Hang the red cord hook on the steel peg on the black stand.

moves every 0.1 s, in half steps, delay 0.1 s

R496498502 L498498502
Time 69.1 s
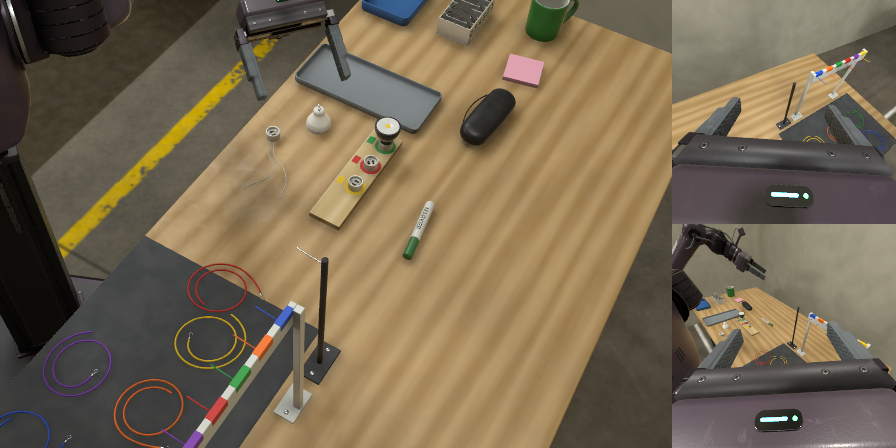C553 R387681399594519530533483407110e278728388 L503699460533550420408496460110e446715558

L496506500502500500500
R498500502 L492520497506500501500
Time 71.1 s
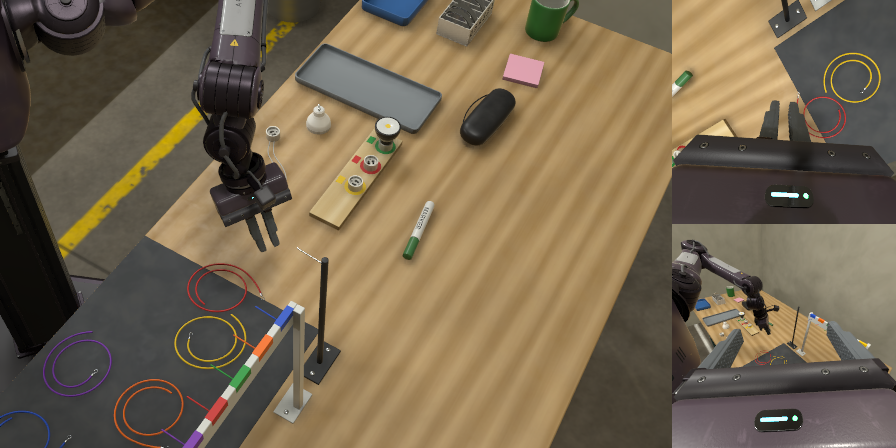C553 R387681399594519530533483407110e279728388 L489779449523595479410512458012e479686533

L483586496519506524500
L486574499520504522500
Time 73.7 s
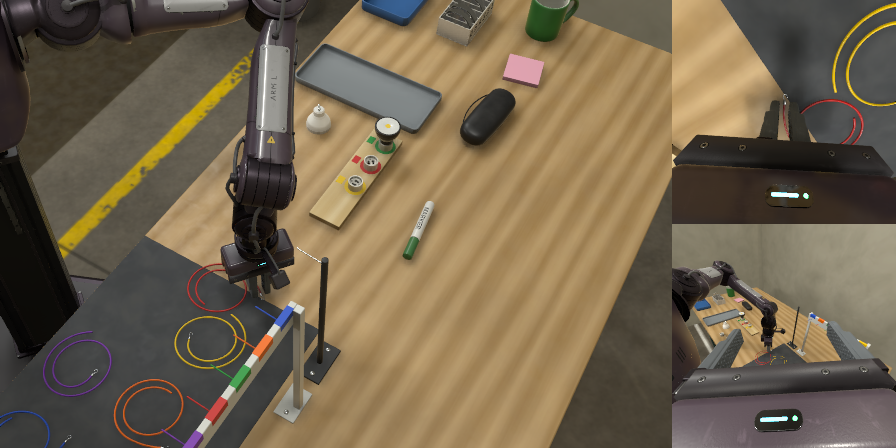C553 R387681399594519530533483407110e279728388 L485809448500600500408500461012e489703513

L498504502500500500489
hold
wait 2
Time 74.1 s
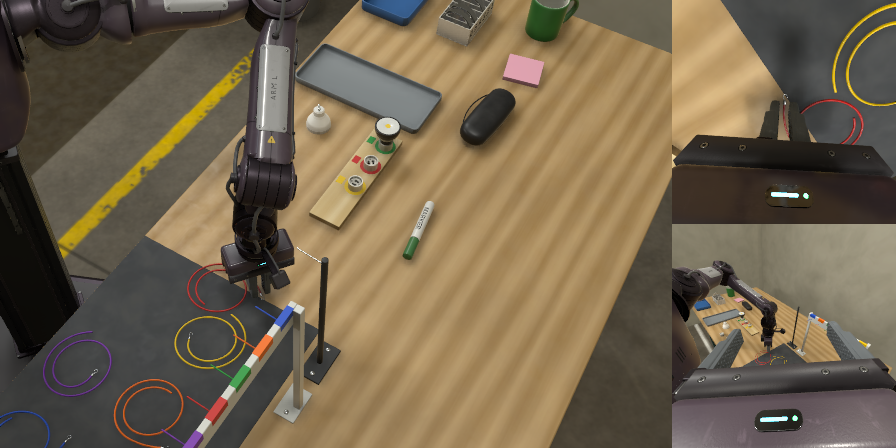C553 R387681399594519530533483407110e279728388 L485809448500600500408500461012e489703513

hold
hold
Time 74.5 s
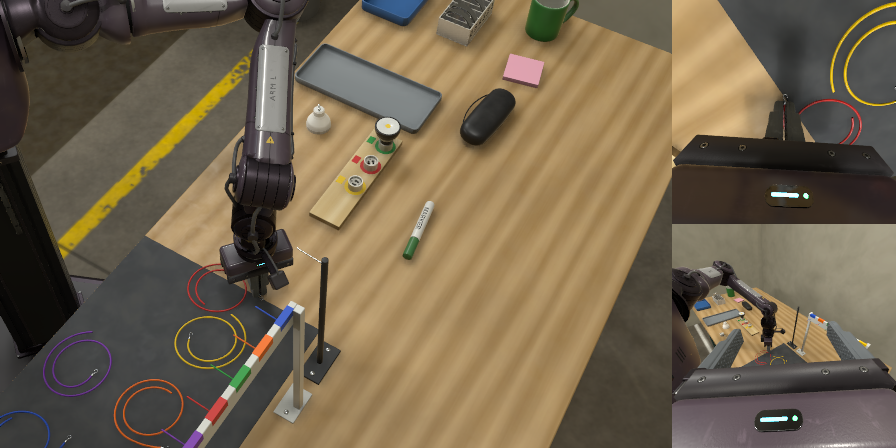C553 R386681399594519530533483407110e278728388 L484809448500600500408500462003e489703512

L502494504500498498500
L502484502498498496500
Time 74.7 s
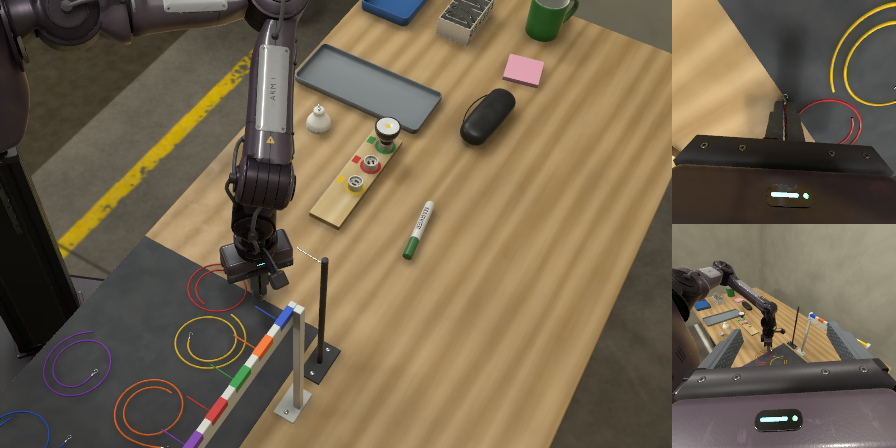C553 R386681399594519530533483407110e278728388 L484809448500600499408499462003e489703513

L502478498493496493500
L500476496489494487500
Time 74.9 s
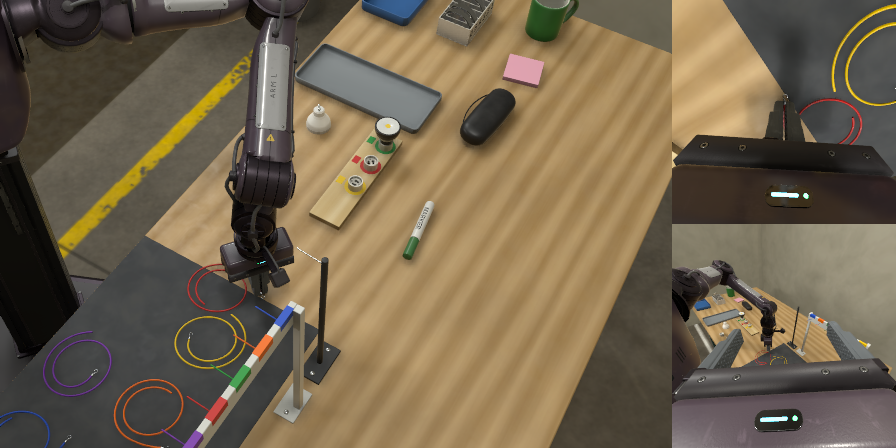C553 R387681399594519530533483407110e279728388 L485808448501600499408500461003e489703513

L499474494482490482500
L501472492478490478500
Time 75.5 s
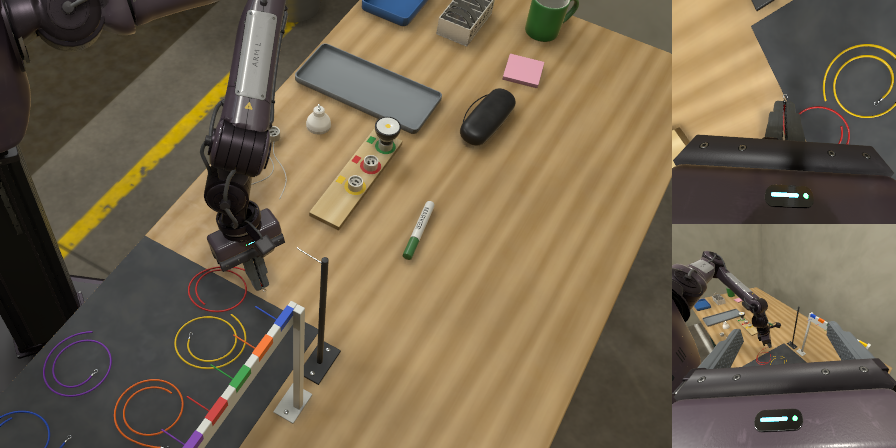C553 R387681399594519530533483407110e278728388 L486799445523595480414510450003e486694522

L499480490482494486500
L499482492485494488500
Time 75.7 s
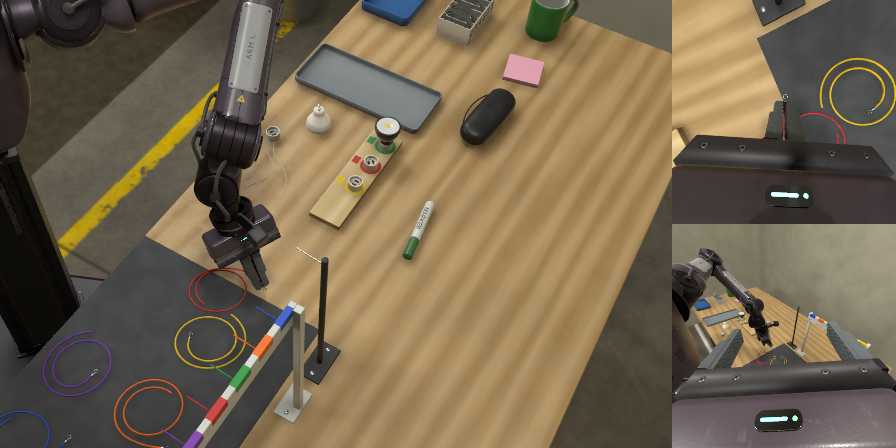C553 R387681399594519530533483407110e279728388 L486797443529592474416511446003e485692524

L498488496489496491500
L498492496493498495500
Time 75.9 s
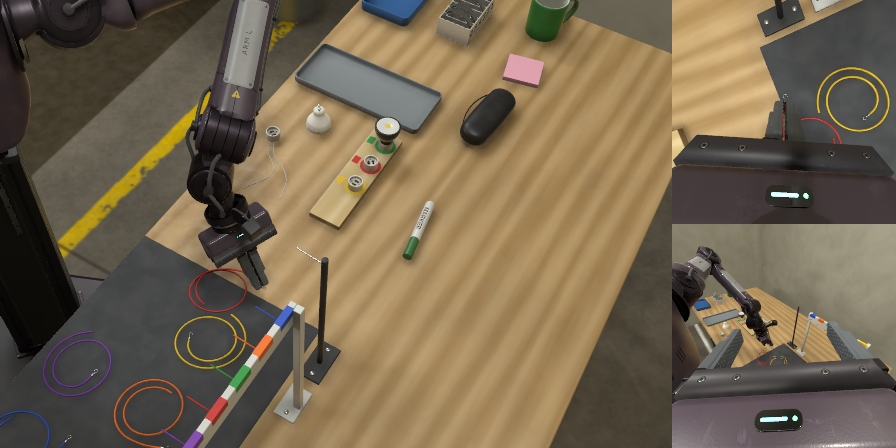C553 R387681399594519530533483407110e279728388 L486795442534589469418512444003e484691525

hold
hold
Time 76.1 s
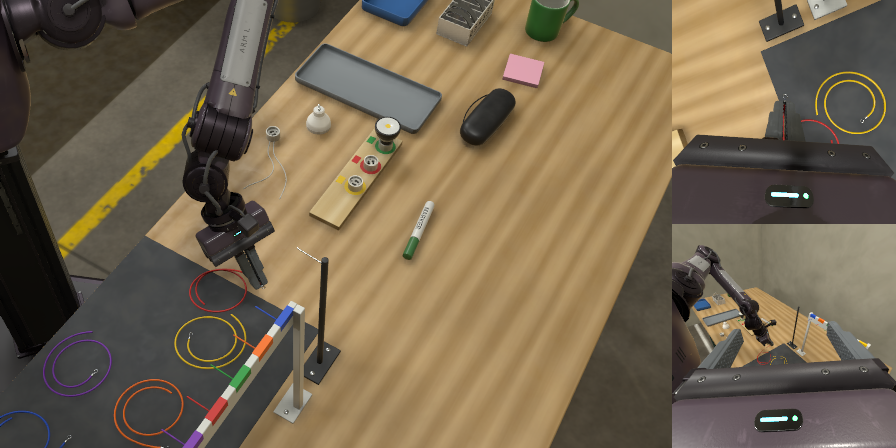C553 R387681399594519530533483407110e279728388 L486794442537587467419512443003e484690525

hold
R496496502 L498494502
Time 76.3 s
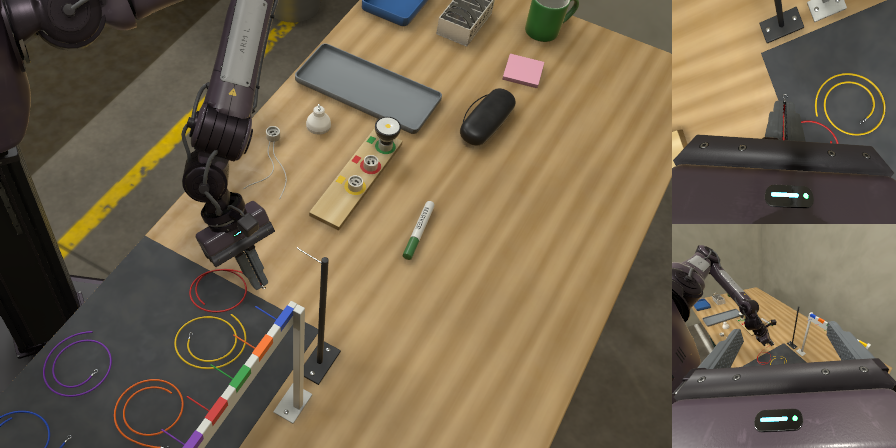C553 R387681399594519530533483407110e279728388 L486794442537587467419512443003e484690525

R496486502e500486500 L498484502e500494502
R496472502e500472502 L498472502e500480502
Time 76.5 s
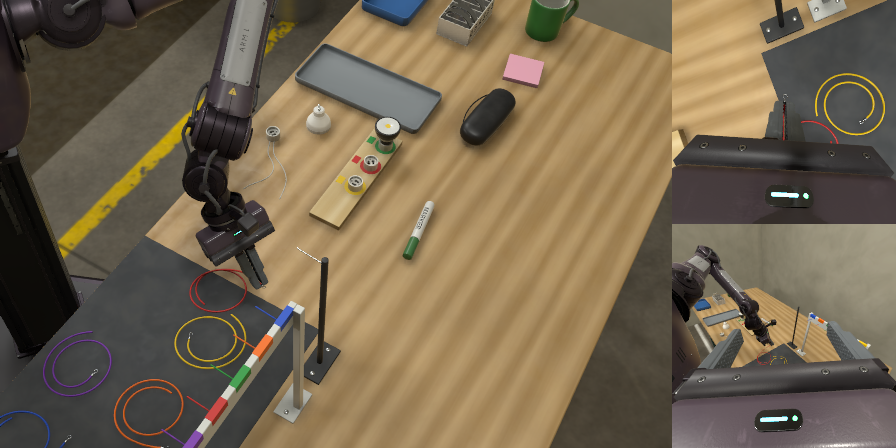C553 R387680399594519530533483407110e279728388 L486793442537587467419512442003e484690526

R496458502e500460500 L498460502e502466498
R496450502e504454496 L498450502e500460500
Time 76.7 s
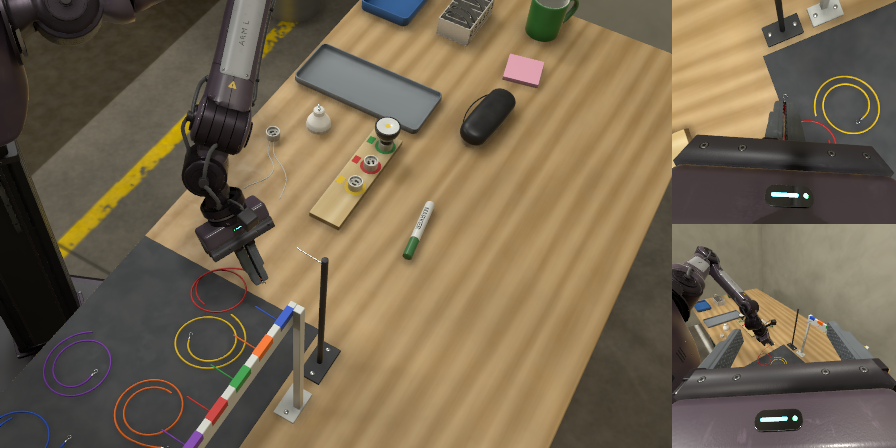C553 R387676399594519530533483407110e279725388 L486789442537587467419512442003e484688526

R498448500e503450494 L498448502e500458500
R498454502e502454498 L498452500e502460498
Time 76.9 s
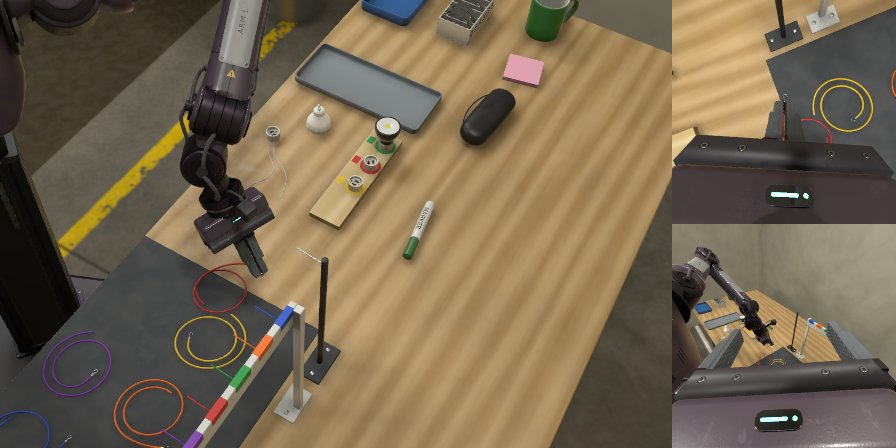C553 R387671399594519530533483407110e279720388 L486784442537587467419513443003e484683527

R498456502e500458500 L496456500e502460498
R496454502e500456500 L498454500e502460498
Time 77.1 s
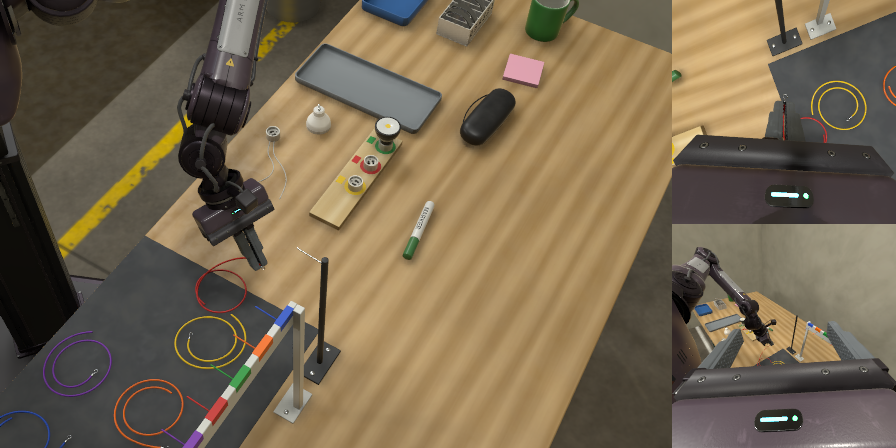C553 R387666399594519530533483407110e279715387 L486779442537587467419512443003e483678527

R496458502e500458500 L498456502e502460496
R496462502e500462500 L498460502e502462496
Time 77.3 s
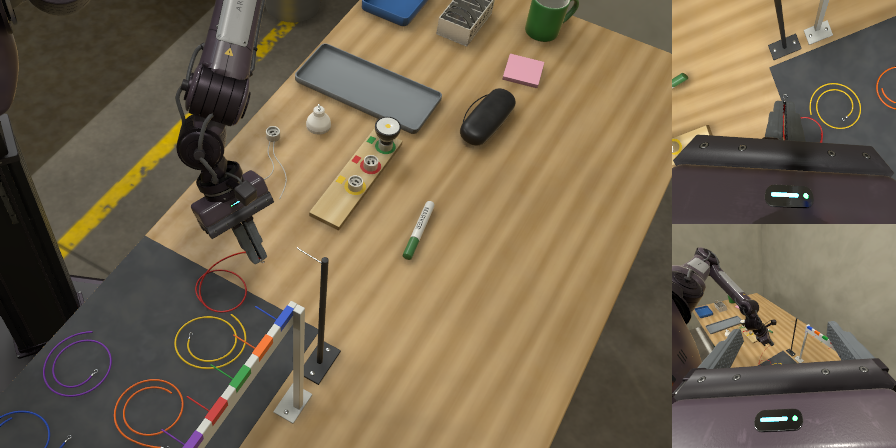C553 R387661399594519530533483407110e279710387 L486774442537587467419512443003e483673527

R498462502e500462500 L498462502e502466498
R498460502e500460500 L498460502e502464498
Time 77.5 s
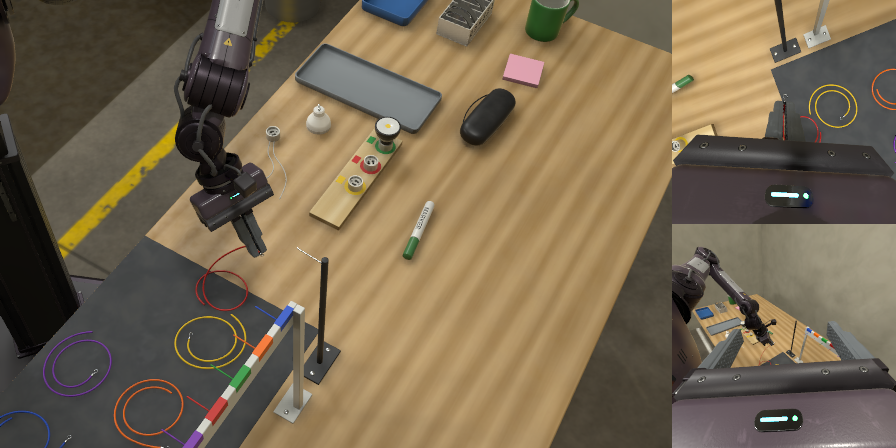C553 R387657399594519530533483407110e279706387 L486770442537587467419512443003e483669527

R496460502e500460500 L498460502e502462496
R496466502e498466502 L498466502e504466496
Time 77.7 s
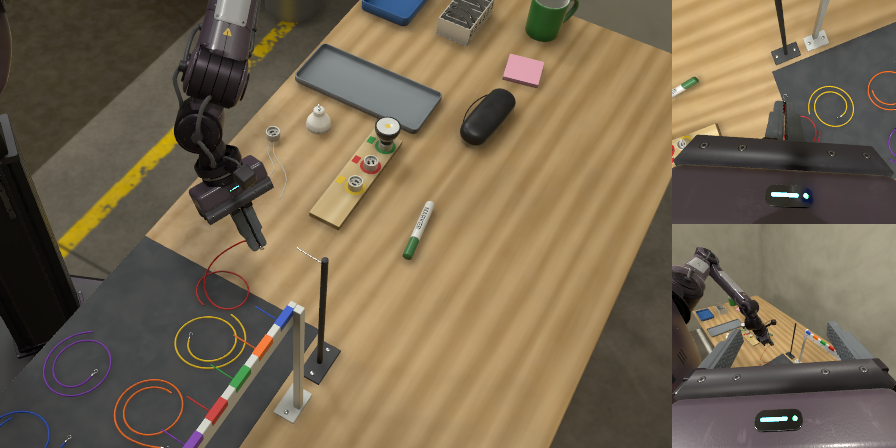C553 R387652399594519530533483407110e279701387 L486765442537587467419512443003e483664527

R496478502e497474508 L498478500e505474493
L498490500
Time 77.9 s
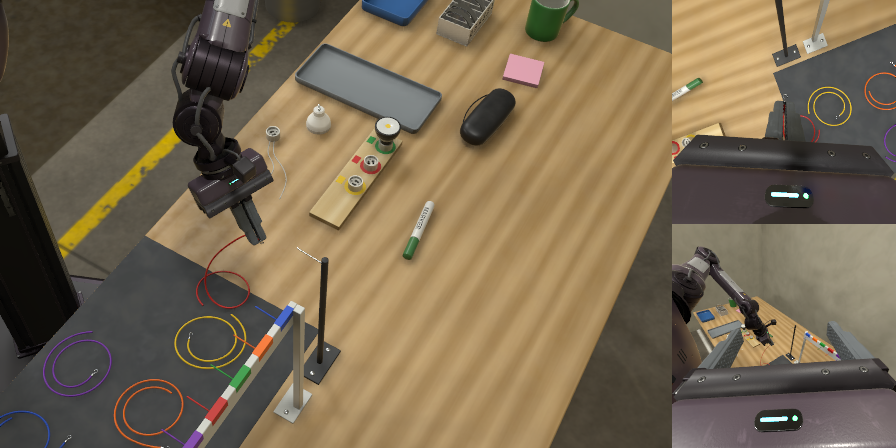C553 R387649399594519530533483407110e279697388 L486762442537587467419513443003e484660527

hold
R498498500
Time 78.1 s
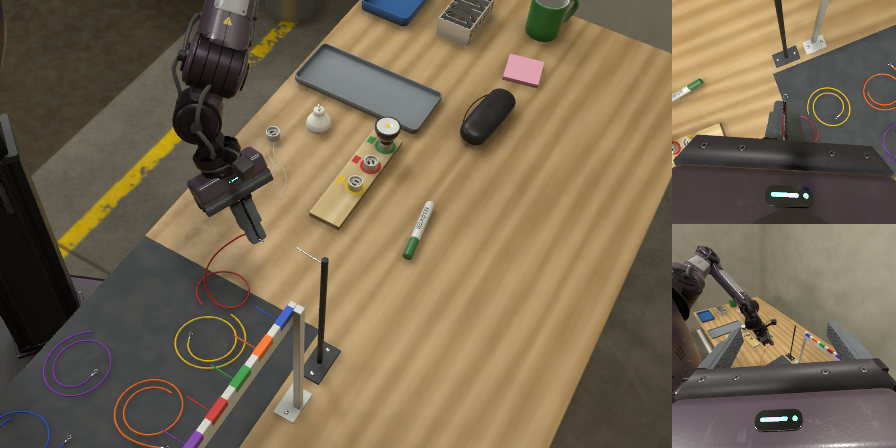C553 R387649399593519530533483407110e278696389 L486762442537587467419512443003e484658526

hold
hold
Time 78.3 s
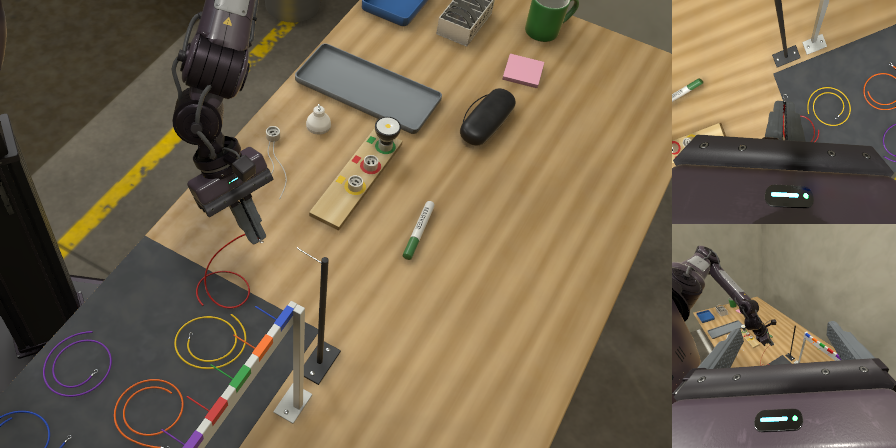C553 R387648399594519530533483407110e278696389 L486762442537587467419512443003e484658526

hold
Le503498494
Le505490487
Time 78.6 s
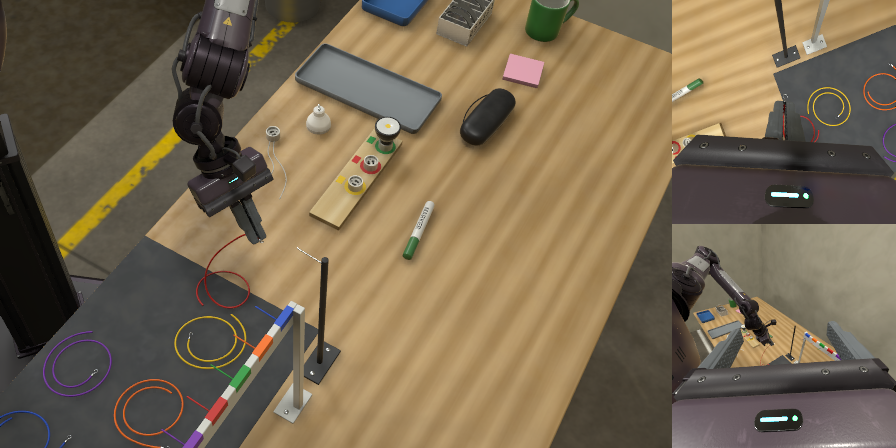C553 R387648399594519530533483407110e278696388 L486762442537587467419512443003e484658526

hold
Le505494489
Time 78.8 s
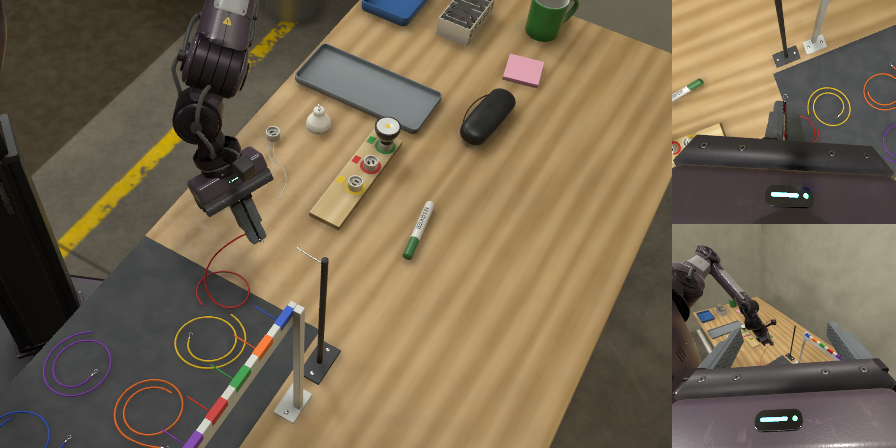C553 R387648399594519530533483407110e279696388 L486761442537587467419512443003e484657525

Le505490487
Le505490487
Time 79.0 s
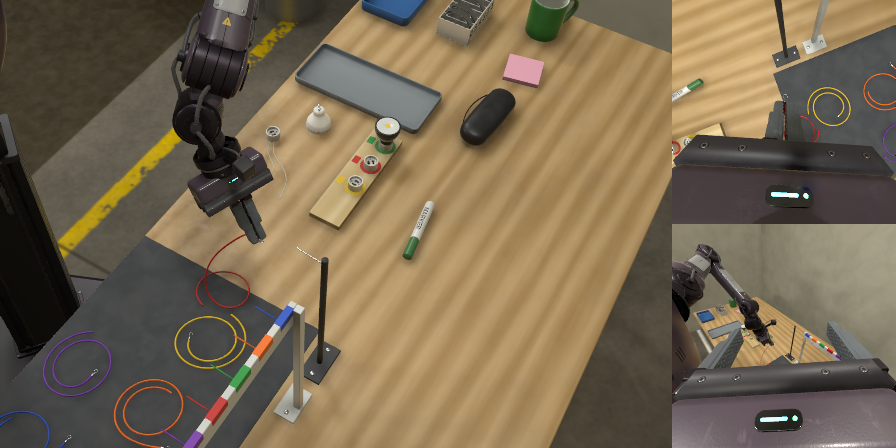C553 R387648398594519530533483407110e279696388 L486761441537587467419512443003e485656524

Le505492487
Le505488485
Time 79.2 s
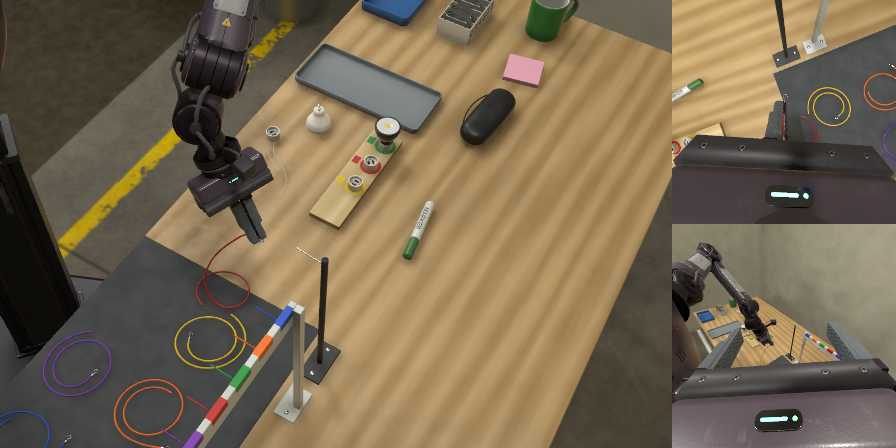C553 R387648398594519530533483407110e279696388 L486762442537587467419513443003e485655523

Le505488485
Le505488485
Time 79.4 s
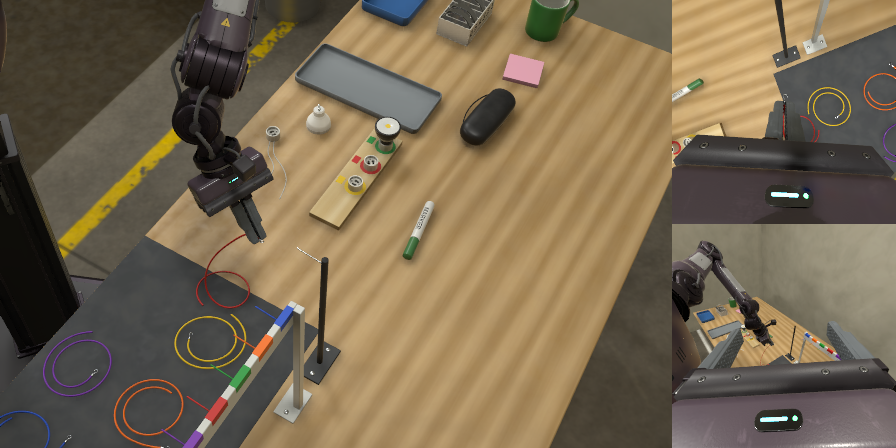C553 R387648399594519530533483407110e279696388 L486762442537587467419512442003e485653521

L498498502e504486483
Le504482481
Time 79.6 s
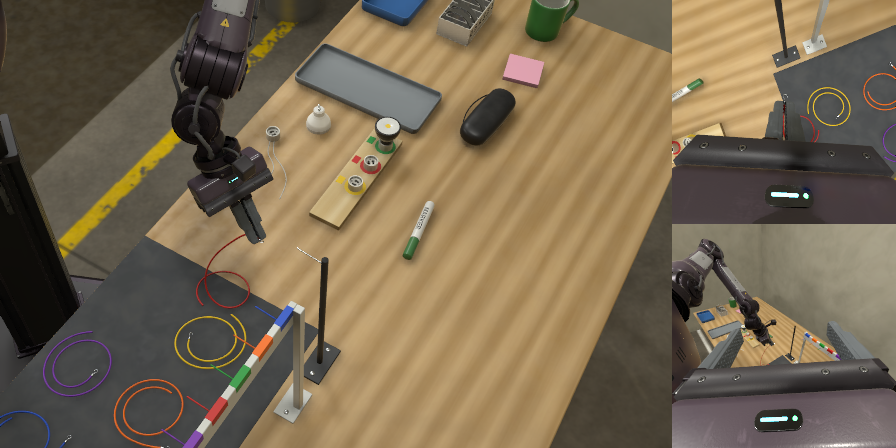C553 R387648399594519530533483407110e279696388 L486761442537587467419513443003e486652520

Le505484475
Le505482473
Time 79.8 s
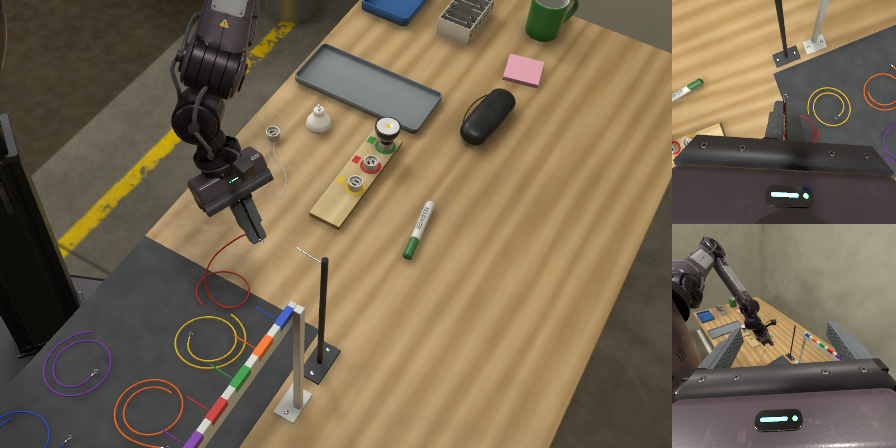C553 R387648399594519530533483407110e279696388 L486762442537587467419512442003e486649518

Le503480476
Le503478470
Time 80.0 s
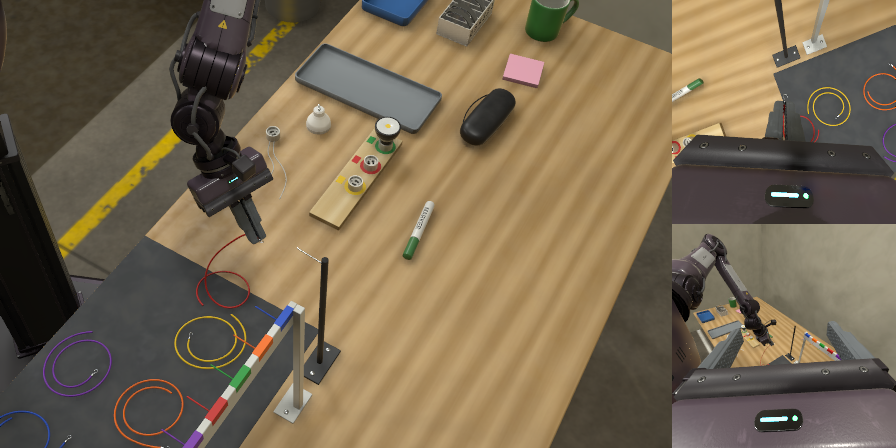C553 R387648399594519530533483407110e279696388 L486762442537587467419513442003e487647515

Le502474464
Le502470458
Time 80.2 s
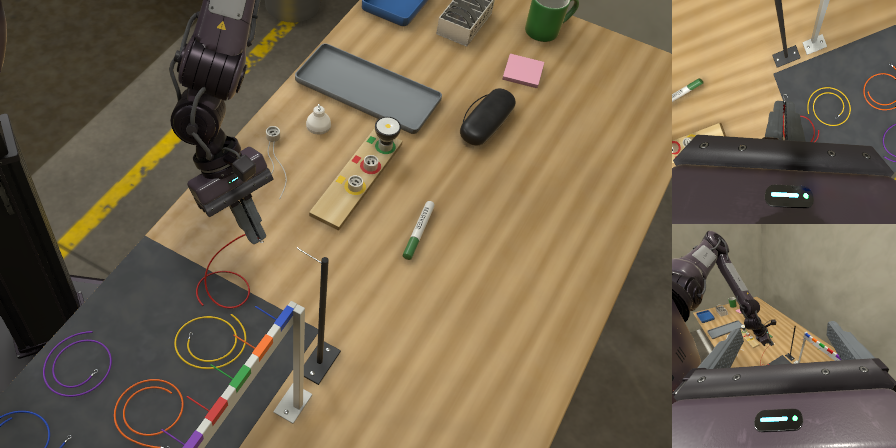C553 R387648399594519530533483407110e279696388 L486762442537587467419513442003e487644512

L498498502e499466450
L498496502e497468452
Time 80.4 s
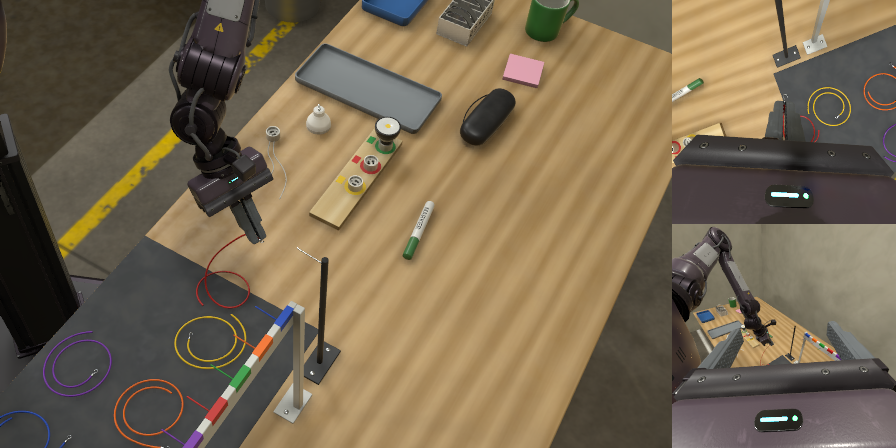C553 R387648399594519530533483407110e279696388 L486762442537587467419513442003e487641507

L498488500498498498500e497478472
L498478500493494495500e495488492
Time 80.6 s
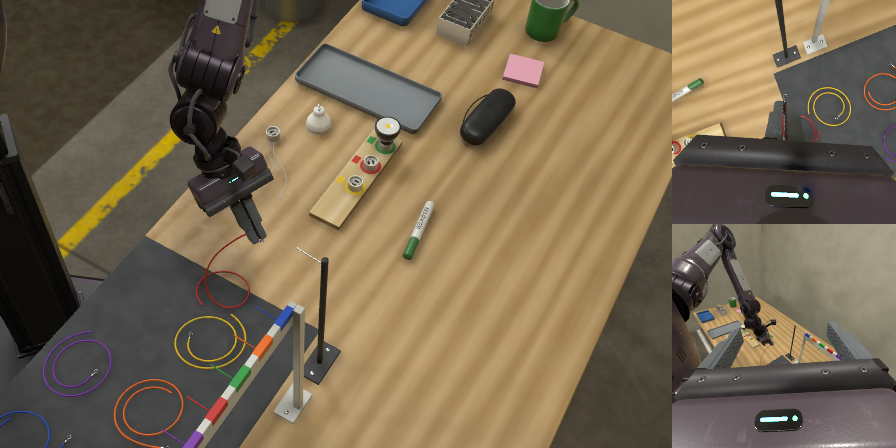C553 R387648398594519530533483407110e279696388 L486761442537587467419512443003e487637501

L500468498489490489500e496492502
L504460496484486484500e496498504
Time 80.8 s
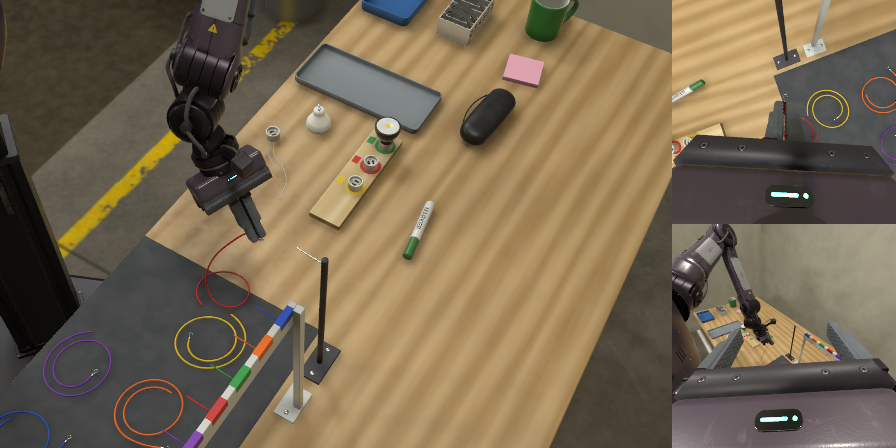C553 R387648398594519530533483407110e278696388 L486759441539586466421513441003e486635500

L505454489482484480500
L504452481478484478500
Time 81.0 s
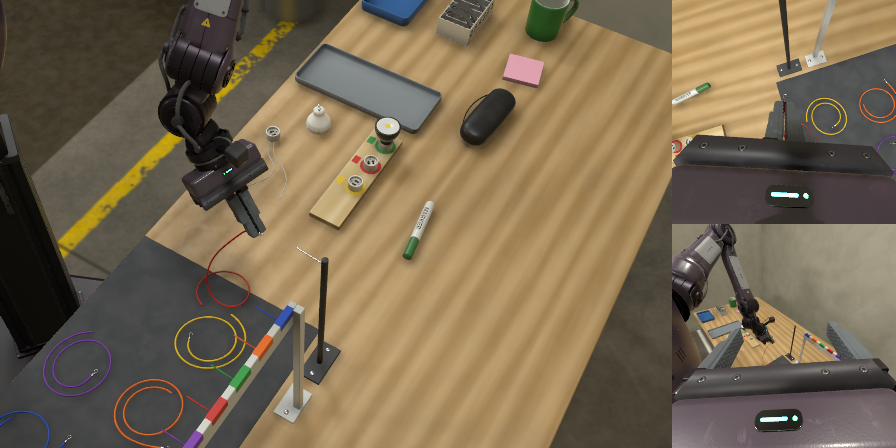C553 R387648399594519530533483407110e278696388 L486755440546581464425514436003e486634501

L503452474476484478500
L507458469476482480500e516548516
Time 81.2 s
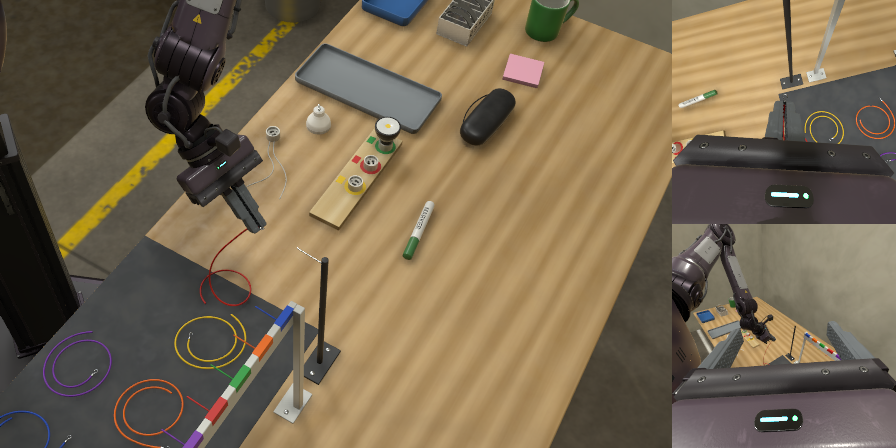C553 R387648399594519530533483407110e279696388 L487750438554574460430514430003e486635502

L510462465476484480500e518550500
L516468464476484478500
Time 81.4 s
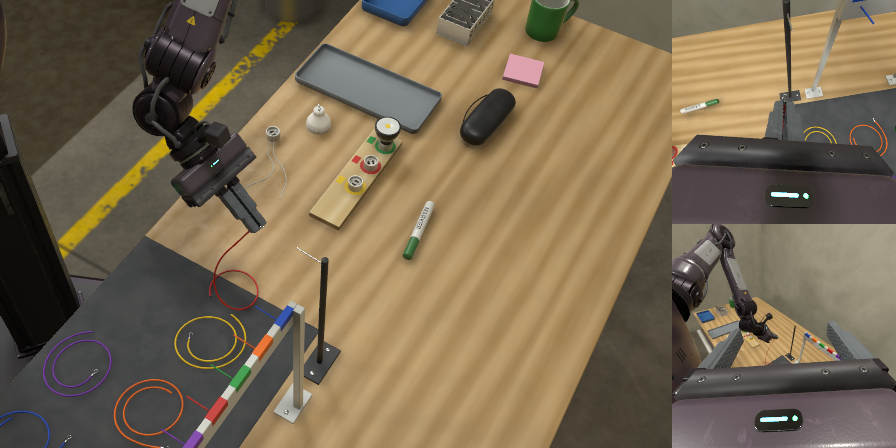C553 R387648398594519530533483407110e279696388 L487745435562566458436512425003e487639504

L522478463476486480500
L525486467476488482500
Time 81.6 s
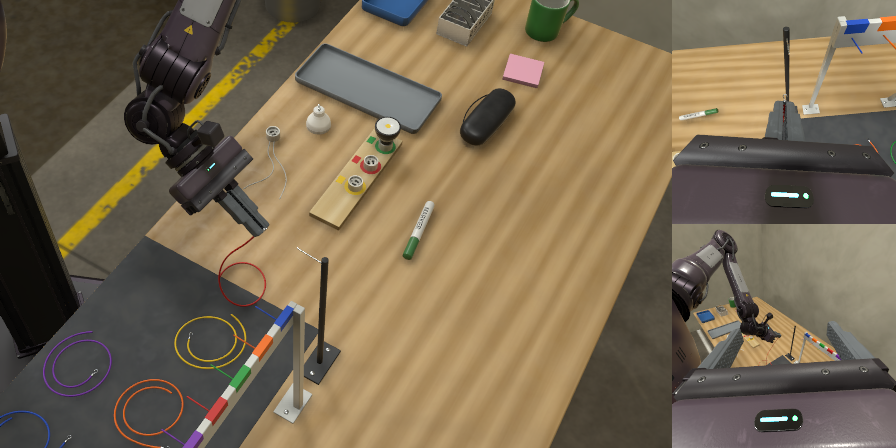C553 R387648399594519530533483407110e279696388 L489742430570557456441510420003e489645502

L521492472478492484500
L520496478480494486500
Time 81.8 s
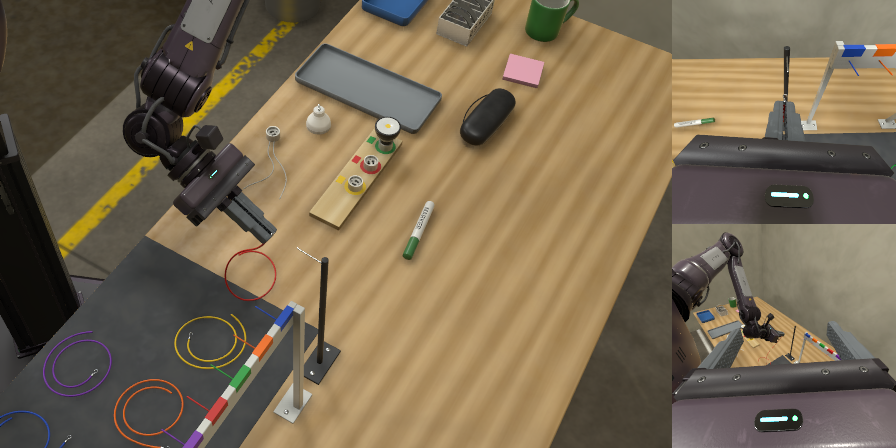C553 R387648399594519530533483407110e279696388 L493740427575548455446507416003e490644494

L518496484485494490500
L517496490489496493500
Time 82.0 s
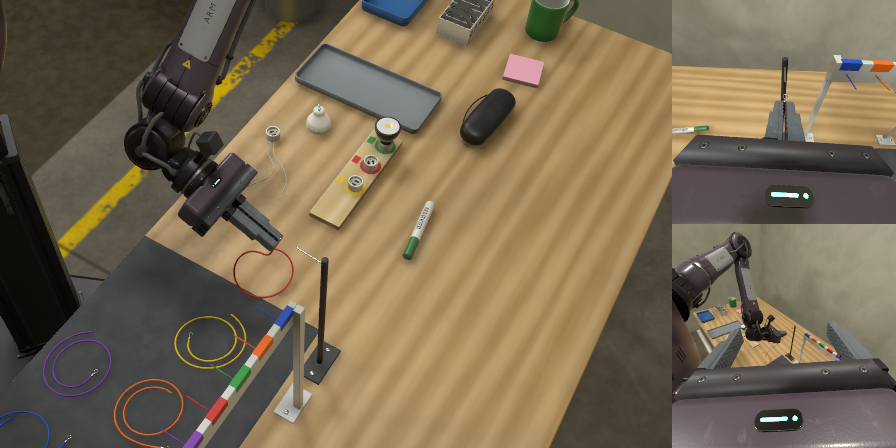C553 R387648398594519530533483407110e279696388 L495740424579540454448503414003e489643483

L514498497493498495500
L510498499496500496500
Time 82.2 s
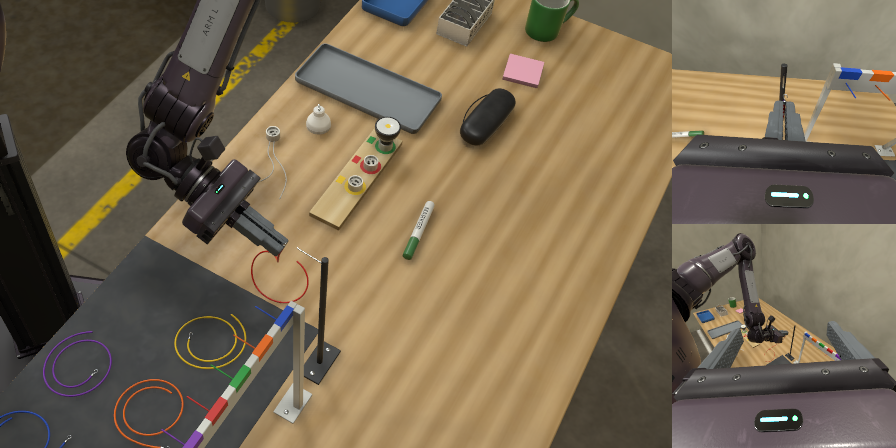C553 R387648398594519530533483407110e278696388 L497740422581536454450501413003e489643480

L506500499
hold
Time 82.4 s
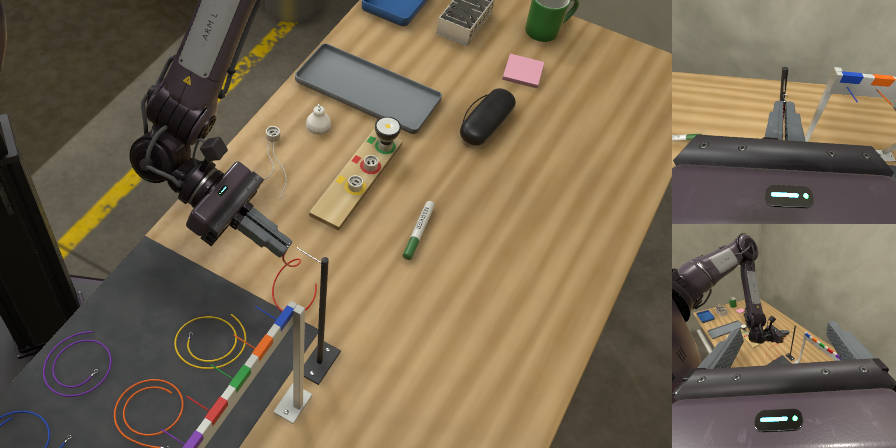C553 R387648399594519530533483407110e278696388 L498740422581534453450500413003e488643477

hold
hold
